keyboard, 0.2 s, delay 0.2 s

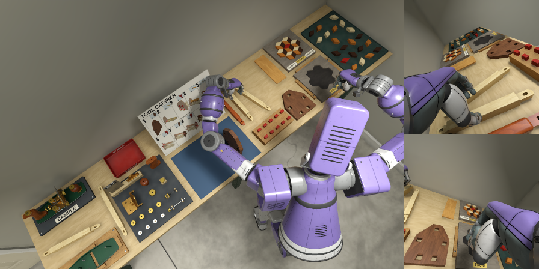R 556 1106 663, -18 98 9, -30 -15 94, 0, tips 21 44 80, 18 48 125, 6 44 74, -10 40 66. L 92 1249 716, 11 99 -11, -77 1 -64, 40, tips 15 -19 124, 24 -75 126, 6 -74 125, -10 -40 67. Base. Camera 1349, -7 93 36, 100 8 0

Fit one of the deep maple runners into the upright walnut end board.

L> a1 f9 e1
